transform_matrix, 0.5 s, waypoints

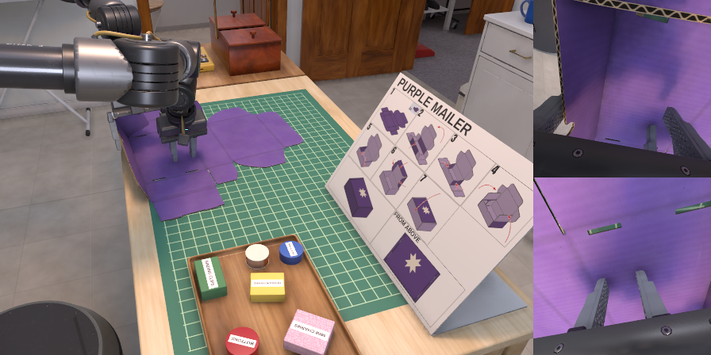R 558 -79 17, 3 26 -97, -99 11 0, 36. L 480 -3 41, -4 -25 -97, 99 -12 -1, 110. Base. Camera 259 -1010 624, 41 70 -58, 86 -51 0
right matrix: -0.103 -0.994 0.032 0.558 -0.960 0.107 0.259 -0.079 -0.260 -0.004 -0.965 0.017; gripper: 0.036
left matrix: 0.110 0.993 -0.038 0.480 0.960 -0.116 -0.254 -0.003 -0.257 -0.009 -0.966 0.041; gripper: 0.110
base: 0.000 0.000 0.000

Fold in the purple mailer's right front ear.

right matrix: -0.099 -0.995 0.024 0.558 -0.960 0.102 0.260 -0.079 -0.261 0.003 -0.965 0.005
left matrix: 0.111 0.993 -0.030 0.505 0.960 -0.115 -0.254 -0.006 -0.256 -0.001 -0.967 0.006
